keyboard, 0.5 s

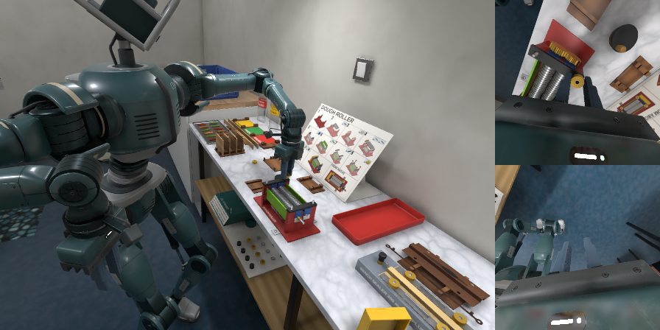R -237 422 332, 1 100 1, -16 1 -99, 25. L 162 478 827, 0 100 0, 70 0 71, 24. Base. Camera 597, 2 48 88, 100 -4 0

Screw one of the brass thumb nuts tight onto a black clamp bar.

L> d1 s1 e60 x24
